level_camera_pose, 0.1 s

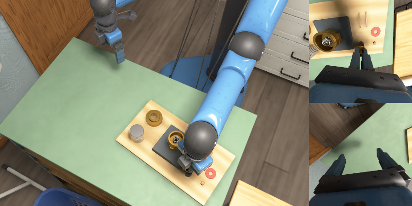R -155 836 670, 0 100 0, 59 0 -81, 94. L 105 861 255, 0 100 0, 59 0 -81, 11. Camera 957, 0 88 48, 100 0 0
R461709417500600500559500419094 L526715314500600500559500419011

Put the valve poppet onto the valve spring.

L524707318500600500559500419007
